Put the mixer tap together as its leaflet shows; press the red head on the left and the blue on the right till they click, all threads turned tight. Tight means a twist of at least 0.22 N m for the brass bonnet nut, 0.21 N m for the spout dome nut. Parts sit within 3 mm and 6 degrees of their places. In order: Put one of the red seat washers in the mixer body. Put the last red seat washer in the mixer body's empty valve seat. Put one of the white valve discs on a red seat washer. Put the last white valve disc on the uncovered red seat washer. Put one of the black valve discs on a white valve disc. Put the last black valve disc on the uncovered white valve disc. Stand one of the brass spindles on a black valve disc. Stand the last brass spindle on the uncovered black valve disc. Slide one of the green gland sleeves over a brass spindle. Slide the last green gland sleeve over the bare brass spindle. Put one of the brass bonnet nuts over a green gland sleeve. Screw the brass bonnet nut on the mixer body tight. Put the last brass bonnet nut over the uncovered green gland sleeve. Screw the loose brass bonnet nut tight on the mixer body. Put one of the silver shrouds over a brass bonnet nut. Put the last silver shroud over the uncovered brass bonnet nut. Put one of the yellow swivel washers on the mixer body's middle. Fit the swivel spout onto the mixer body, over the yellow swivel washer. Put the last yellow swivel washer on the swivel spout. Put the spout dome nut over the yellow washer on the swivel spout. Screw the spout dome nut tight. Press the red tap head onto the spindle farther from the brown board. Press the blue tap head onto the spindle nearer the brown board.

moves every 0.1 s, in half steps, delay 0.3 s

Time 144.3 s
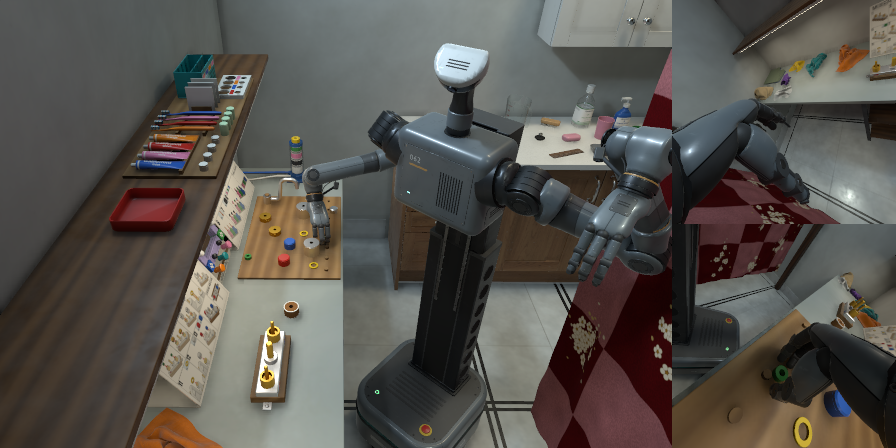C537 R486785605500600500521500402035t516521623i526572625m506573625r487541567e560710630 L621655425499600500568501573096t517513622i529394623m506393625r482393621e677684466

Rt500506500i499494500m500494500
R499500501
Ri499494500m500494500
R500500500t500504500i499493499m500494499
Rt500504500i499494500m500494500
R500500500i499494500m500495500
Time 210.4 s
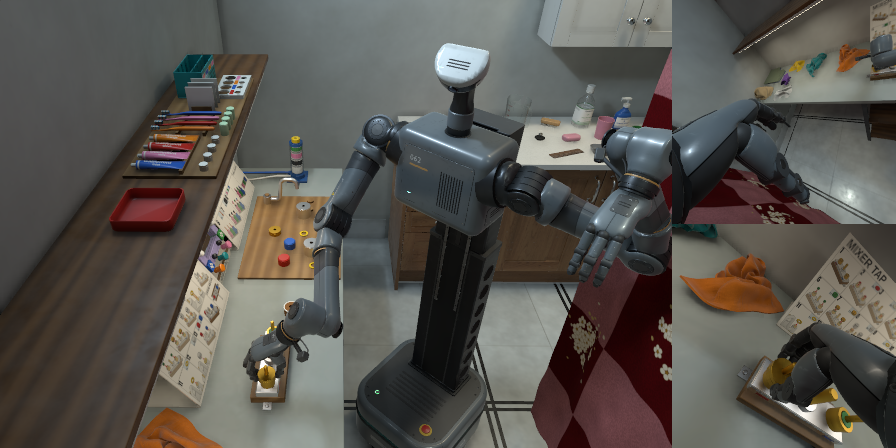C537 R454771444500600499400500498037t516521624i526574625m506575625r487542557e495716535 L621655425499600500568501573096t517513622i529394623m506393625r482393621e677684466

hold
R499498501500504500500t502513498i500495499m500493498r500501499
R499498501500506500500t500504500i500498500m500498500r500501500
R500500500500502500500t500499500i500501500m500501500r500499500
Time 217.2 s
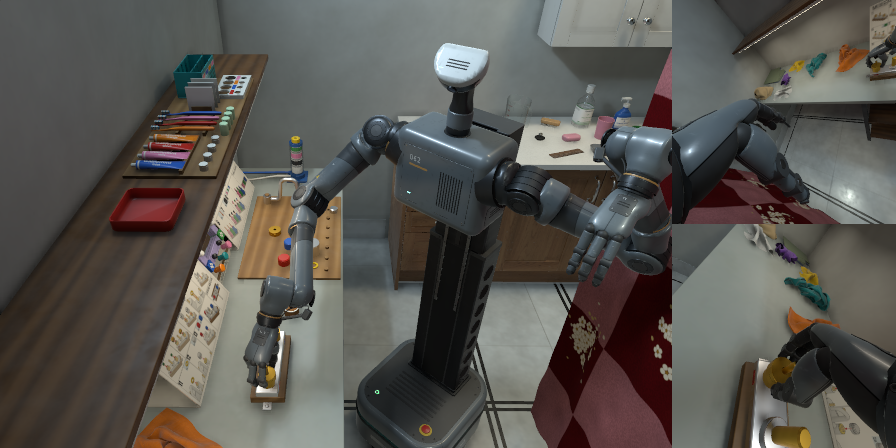C537 R454771445500600500460500409036t515522623i526575625m506574625r487542557e478712555 L620655425499600500568501573096t517513622i529394623m506393625r482393621e677684466

R501496499
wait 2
R501496499500528500500
R501496499500554500500
R500496500500566500500t508535488
R499496499500564500500
R500496500499540501500t511535488i498482496
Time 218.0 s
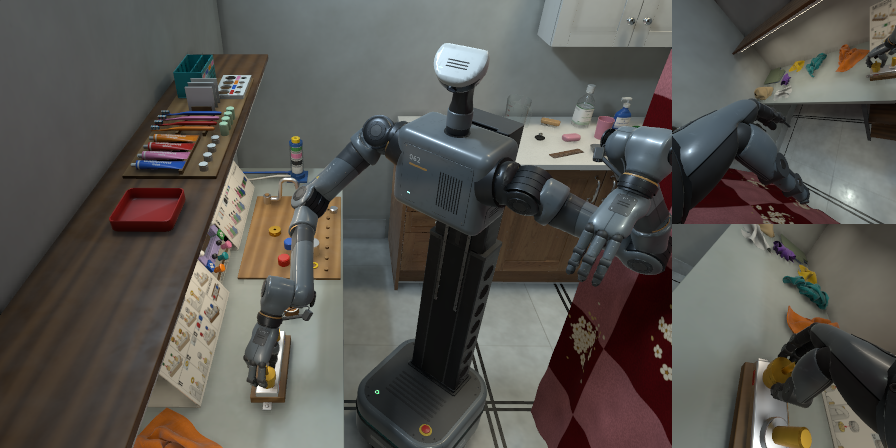C537 R454771445500600500448501415036t513522623i526574624m506574625r486543556e481714554 L620655425499600500568501573096t517513622i529394623m506393625r482393621e677684466

R499496501499516501500
hold
Rt513536487m500480493
R499496501501502501500t510528492i499487497m500485495
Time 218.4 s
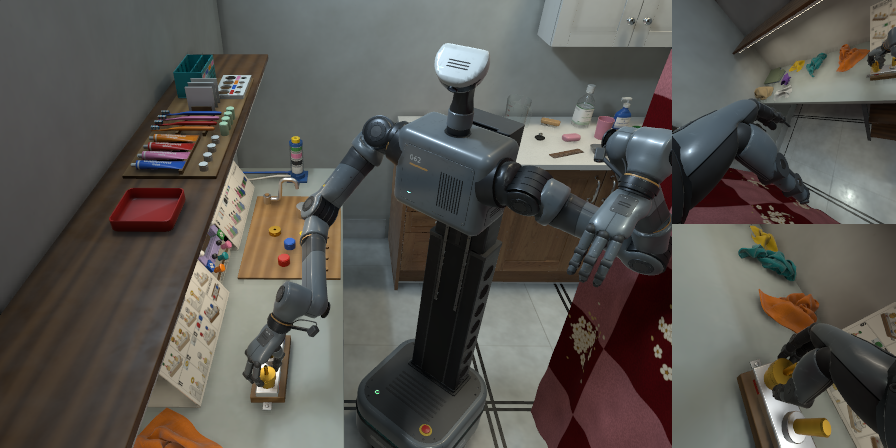C537 R454771444500600500422500437036t512521623i526573625m506575625r486543556e486717550 L621655425499600500568501573096t517513622i529394623m506393625r482393621e677684466

Rt503510499i500495500m500495499
Rt499500500i500501500m500501500
Rt499499500
Rt499499500i500502500m500502500
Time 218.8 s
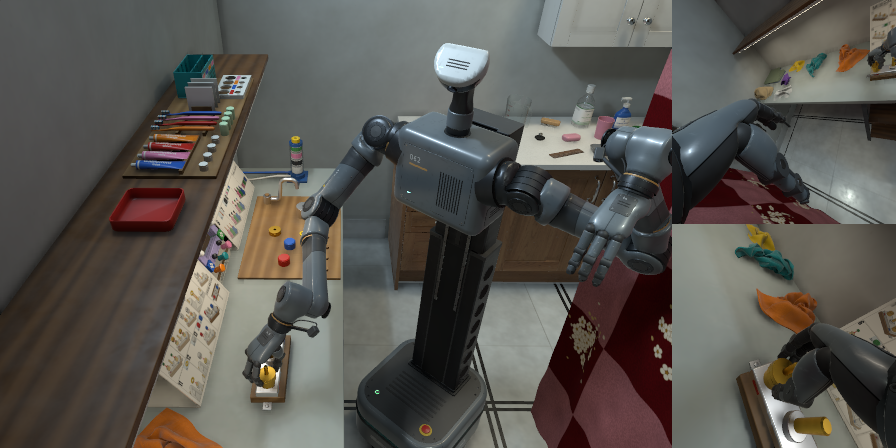C537 R454771444500600500422500437036t513521623i526574625m506574625r486543556e486717550 L621655425499600500568501573096t517513622i529394623m506393625r482393621e677684466

Rt500499500i500502500m500503500
Rt501495499i500505500m500506500r500499502
Rt503490500i501509500m500509500r500499505
Rt503492500i501507500m500506500r500498506
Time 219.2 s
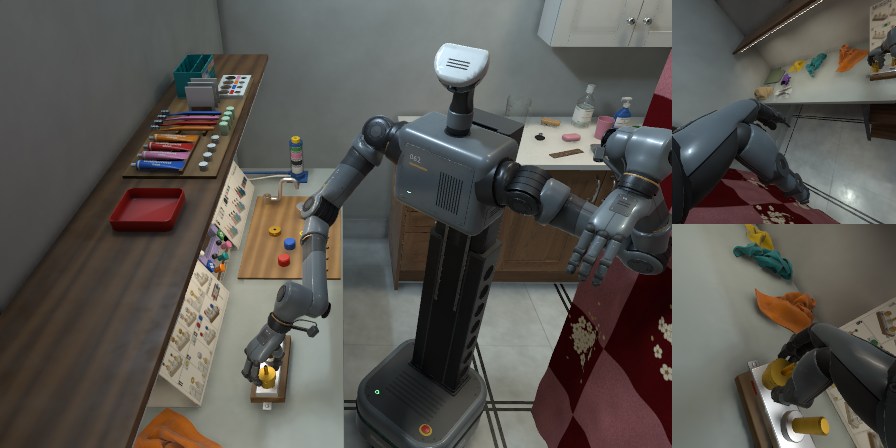C537 R454771444500600500421500438042t512518624i526576625m506576625r486543556e486717549 L621655425499600500568501573096t517513622i529394623m506393625r482393621e677684466

Rt503496500i500502499m500502499r500498506
Rt502500500r500499505
Ri500499500r500500504
hold
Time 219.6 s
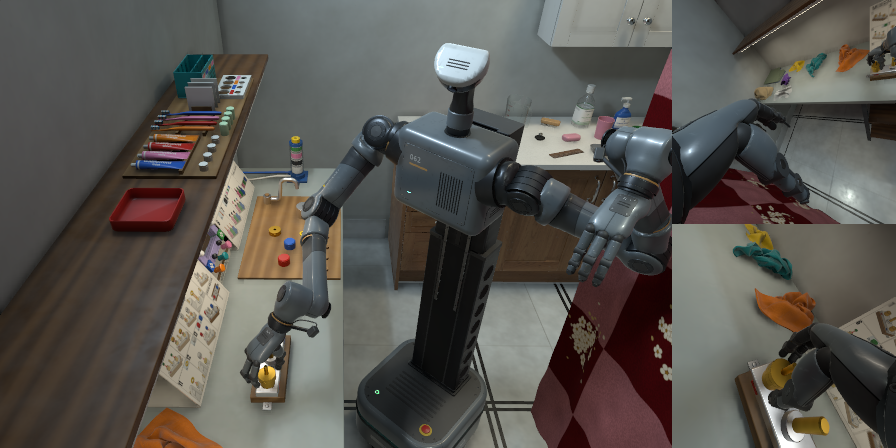C537 R454771444500600500421500438058t515510623i527584625m506584625r487541562e486717549 L621655425499600500568501573096t517513622i529394623m506393625r482393621e677684466

R500498500
R500496500
R499482501
R499464501
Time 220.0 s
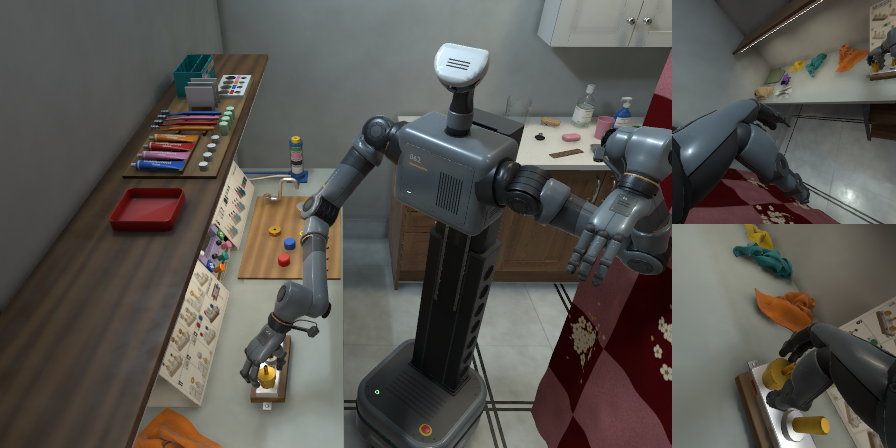C537 R454771444500600500421500438057t516510623i527583625m506584624r487540566e486717549 L621655425499600500568501573096t517513622i529394623m506393625r482393621e677684466

R500442506
R500428514
R497438548e475494546
R493460585
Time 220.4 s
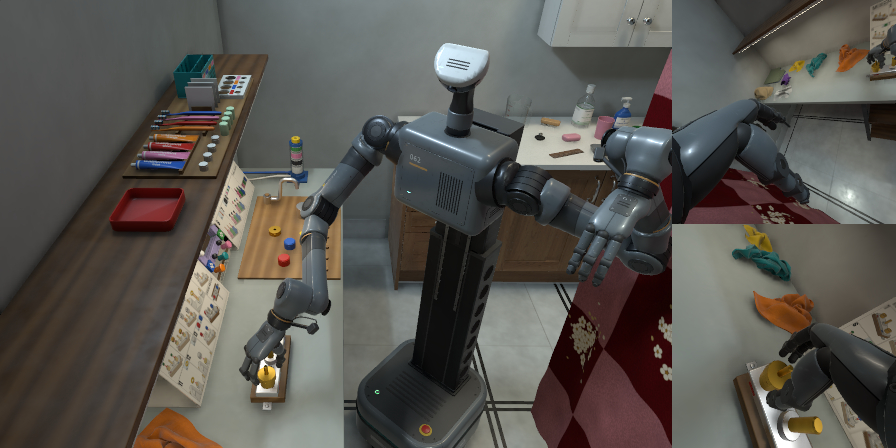C537 R454767444500600500421500438056t516510623i527583625m506584624r487540566e485717550 L621655425499600500568501573096t517513622i529394623m506393625r482393621e677684466

R490480605
R491490609
R491500609
R493504607501498499500
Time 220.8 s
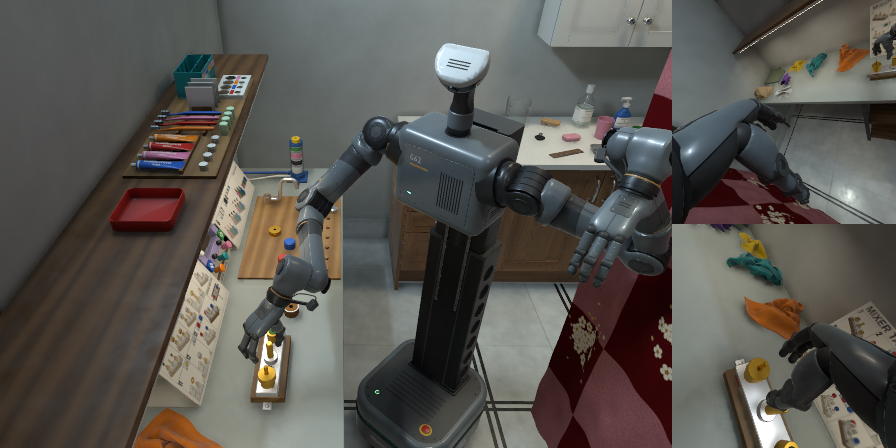C537 R453754457500600500421499438056t516510623i527583625m506584624r487540566e480716565 L621655425499600500568500573096t517513622i529394623m506393625r482393621e677684466

R493508607e506486609
R493508607
R490510607
R491512606
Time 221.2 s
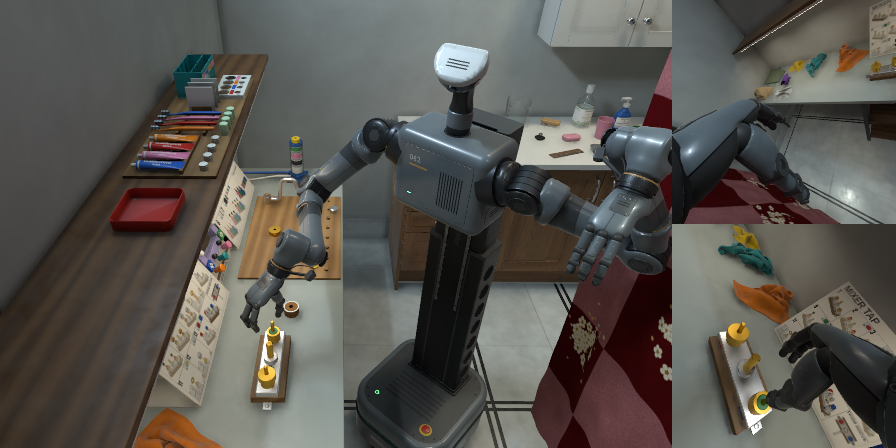C537 R451753480500600500422500437056t516510623i527583625m506584624r487540566e481716588 L621655425499600500568500573096t517513622i529394623m506393625r482393621e677684466

R493512605
R493512605
R491514606e536442594
R491514606500498500500
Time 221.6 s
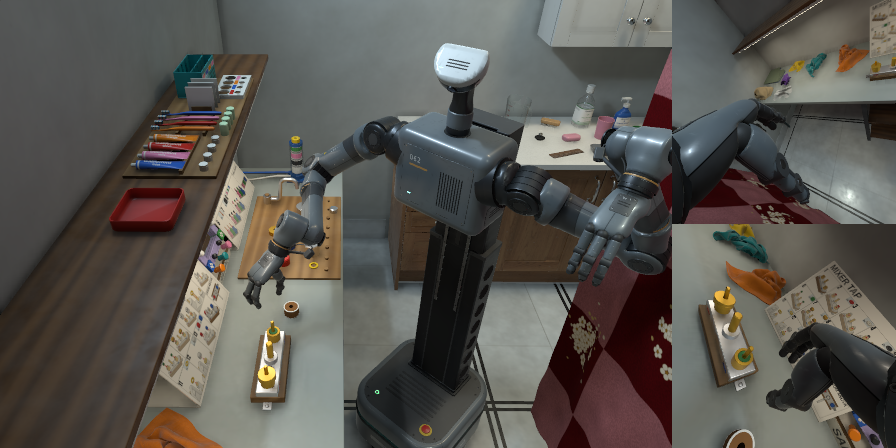C537 R449756503500600500422500437056t516510623i527583625m506584624r487540566e486709611 L620655426499600500568501573096t517513622i529394623m506393625r482393621e677684466

R491516606
R491516606
R493516605
R494518606
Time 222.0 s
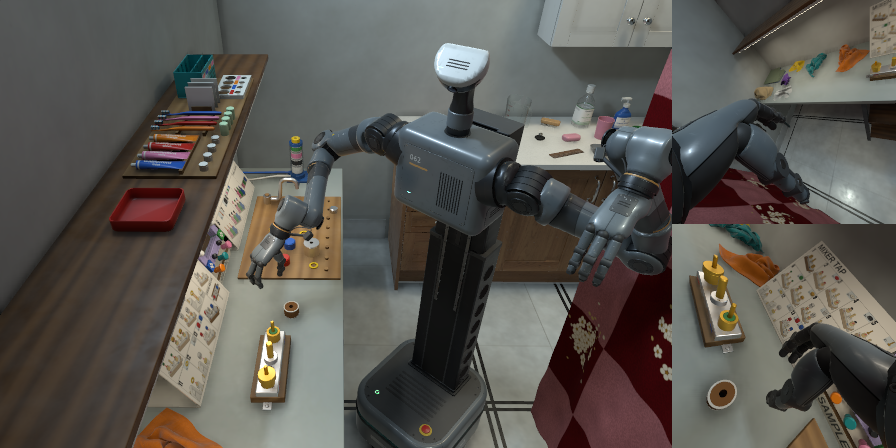C537 R447758526500600499423500436056t516510623i527583625m506584624r487540566e495697630 L621655425499600500568501573096t517513622i529394623m506393625r482393621e677684466

R493520607
R491520606
R491518606503500500500
R491520606
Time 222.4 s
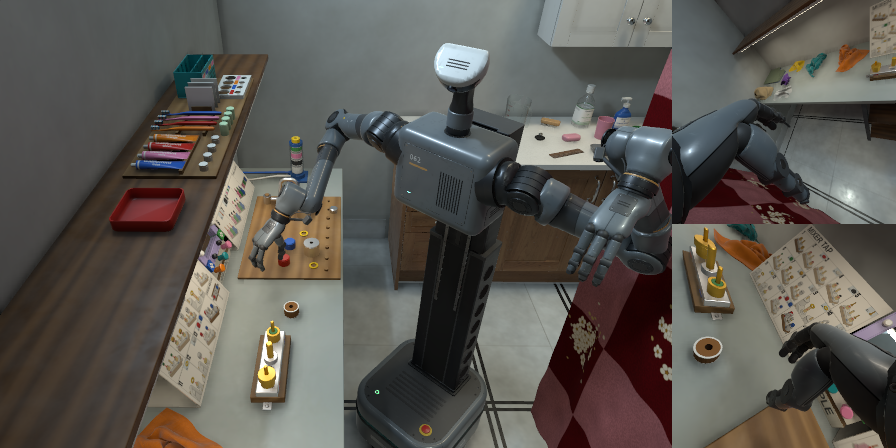C537 R446762549500600499423500436056t516510623i527583625m506584624r487540566e507685642 L621655425499600500568501573096t517513622i529394623m506393625r482393621e677684466

R493520605500498500500
R493520605
R491520606e534476512
R490522605503500500500e552514511
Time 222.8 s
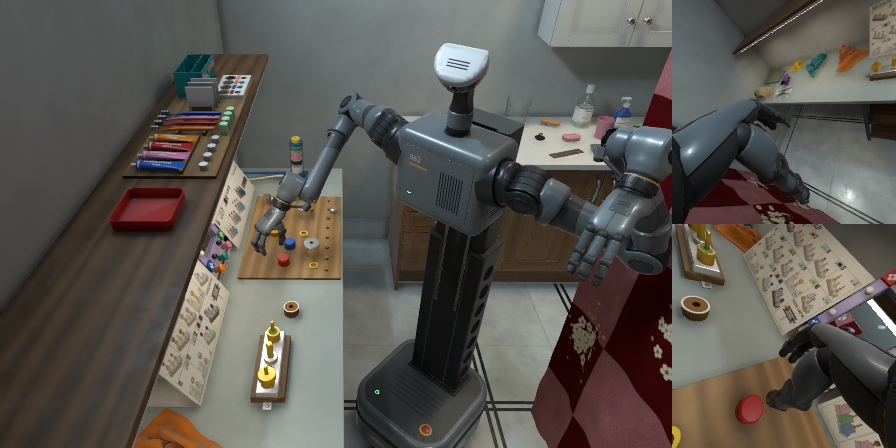C537 R444766572500600500423500436056t516510623i527583625m506584624r487540566e516674647 L621655425499600500568501573096t517513622i529394623m506393625r482393621e677684466

R493522605e555528508
R494522600e542526503
R496522588500498500500e527516502
R495518572e518520499
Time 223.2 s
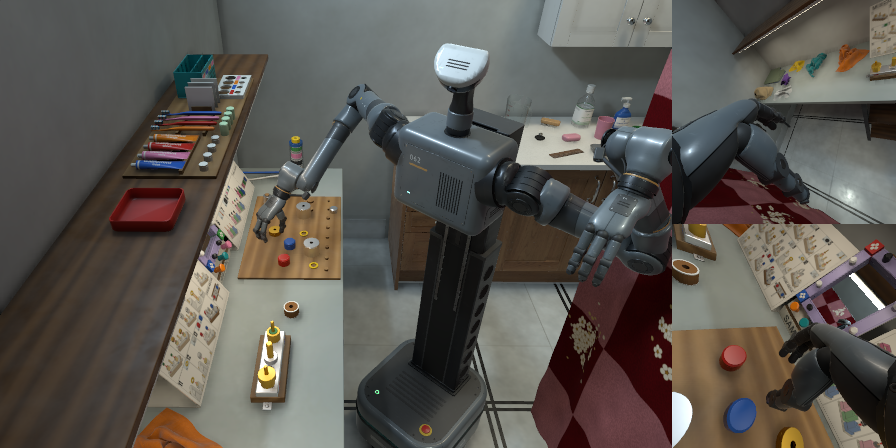C537 R442769592500600500423500436056t516510623i527583625m506584624r487540566e522672649 L621655425499600500568501573096t517513622i529394623m506393625r482393621e677684466

R496514554e517524497
R498510533e511520497
R500506514
hold
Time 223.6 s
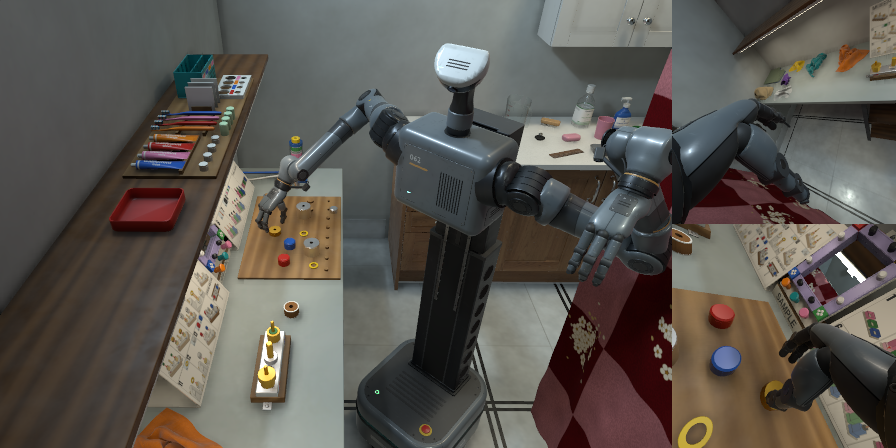C537 R440774613500600500424500435056t516510623i527583625m506584624r487540566e530678649 L621655425499600500568501573096t517513622i529394623m506393625r482393621e677684466

hold
R500500500
hold
hold
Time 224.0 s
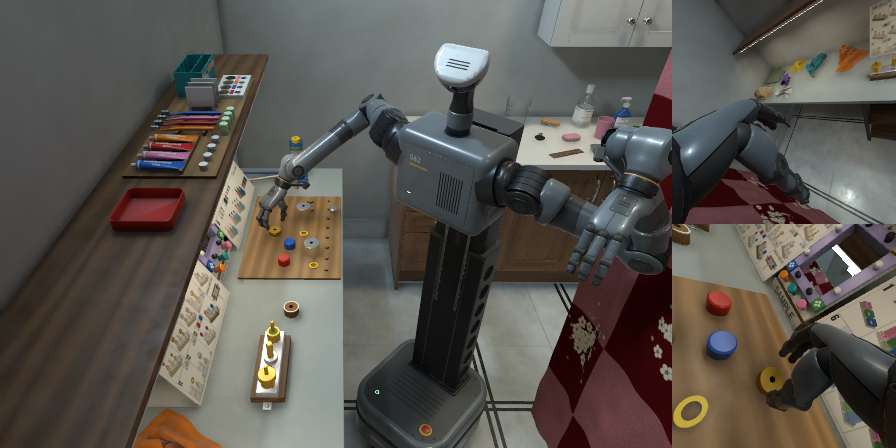C537 R440775615500600500424500435056t516510623i527583625m506584624r487540566e530679649 L621655425499600500568501573096t517513622i529394623m506393625r482393621e677684466

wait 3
R499502501
R499504501
hold
R500500500
hold
hold
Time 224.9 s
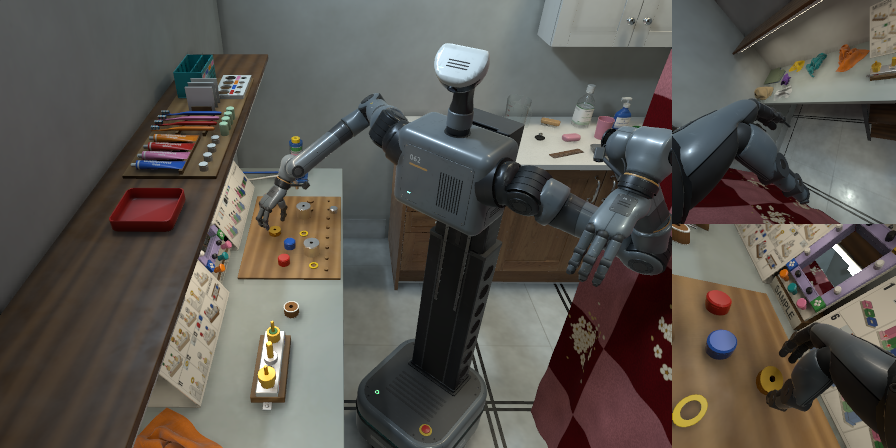C537 R440776616500600500424500435056t516510623i527583625m506584624r487540566e530679649 L621655425499600500568501573096t517513622i529394623m506393625r482393621e677684466

R501506501e504508499
R501514501e509526494
R501522501e514536492
R501528501t500503500i500498500m500497500e514542489
R501528501t500505500i500495500m500495500e507534490
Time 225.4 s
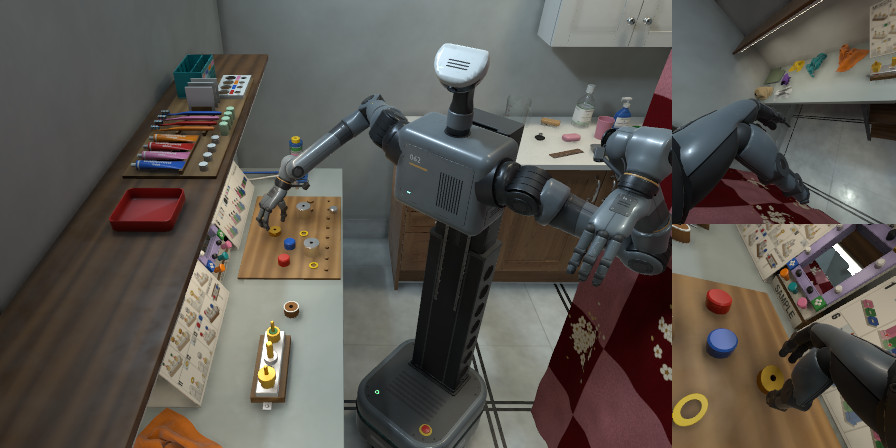C537 R440777616500600500424500435056t516510623i527583625m506584624r487540566e531682649 L621655425499600500568501573096t517513622i529394623m506393625r482393621e677684466

R501522499
R500516500i500499500m500499500
R500510500t501511499i500495499m500495499r500500499
R500506500t500502500i500498500m500499500r500500501
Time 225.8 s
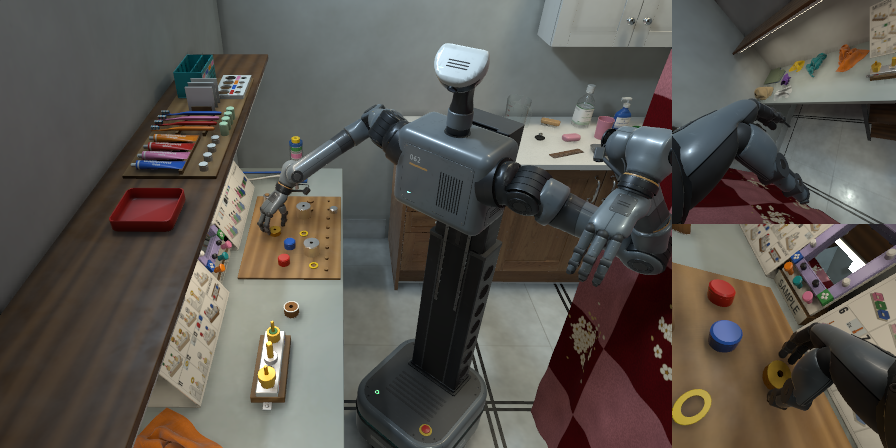C537 R441782616500600500424500435049t517514623i526579625m506579624r487540566e533689647 L621655425499600500568501573096t517513622i529394623m506393625r482393621e677684466

Rt501511498i499493499m500494499r500500499
Rt500496501i500501501m500501501r500500501
Rt500498500i500501500
Rt500508499i500496499m500497499r500500499
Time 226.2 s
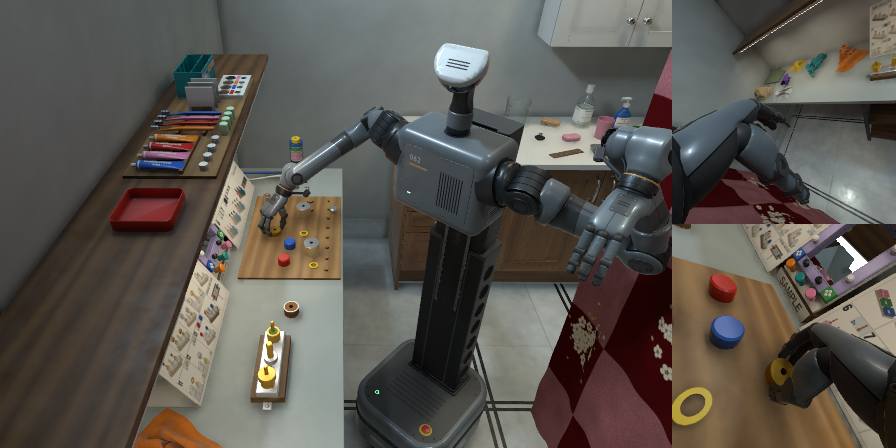C537 R441784616500600500424500435041t517519623i526576624m506577624r487540566e532689647 L621655425499600500568501573096t517513622i529394623m506393625r482393621e677684466

Rt501520496i499489498m500490498r500500497
Rt502526494i499486498m500487497
Rr500500497
Rt503525494i499486498m500487497r500500497
Rt503525493r500500497
Ri499487497r500500497
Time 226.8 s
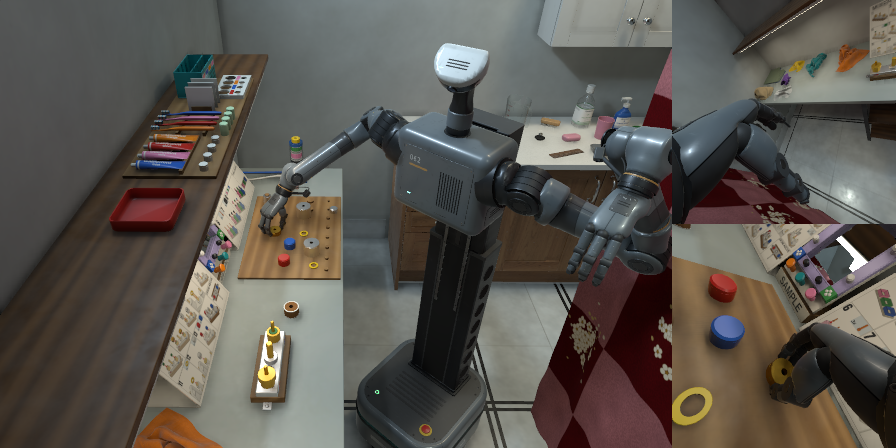C537 R441784616500600500424500435037t516521623i526574624m506575624r487540564e532690646 L621655425499600500568501573096t517513622i529394623m506393625r482393621e677684466

Rr500500497
R500498500
R500490500r500501498e506502500
R500480497e513504499
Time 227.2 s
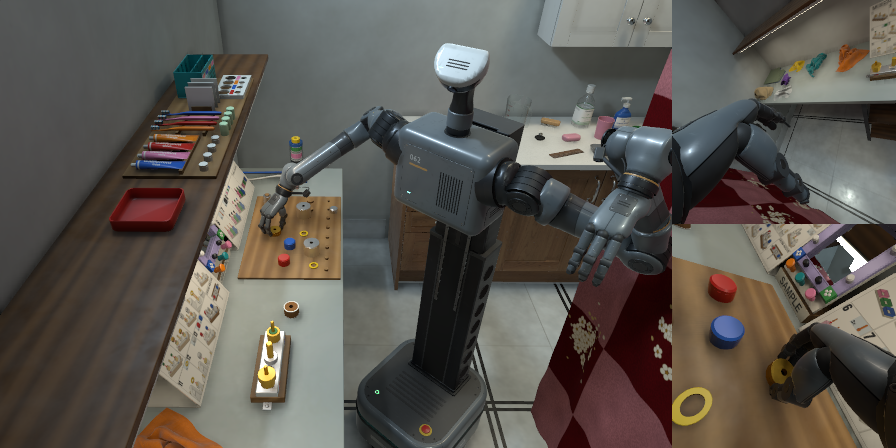C537 R441784616500600500424500435037t516521623i526574625m506575625r487540560e532690646 L621655425499600500568501573096t517513622i529394623m506393625r482393621e677684466

R503468486500496500500e518504499
R503460469500490500500r500501499e520514495
R506460444500484500500e523534486
R507462424500480500500e513536485
